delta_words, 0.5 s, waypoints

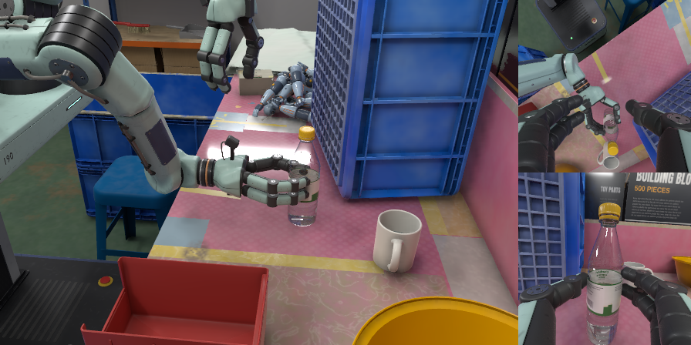R 87 503 851, 99 0 -11, -11 0 -99, 50, tips 0 -37 177, 15 36 178, -15 36 177. L -48 312 937, 0 100 0, 59 0 81, 70, tips 0 47 176, 15 -46 178, -15 -46 178. Camera 613, 0 50 87, 100 -1 0

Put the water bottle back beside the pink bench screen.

R right 5 down 7 near 3 tipaway 0 close 15t500521494i500484497m500485497 L right 0 open 1t500500500i500500500m500500500
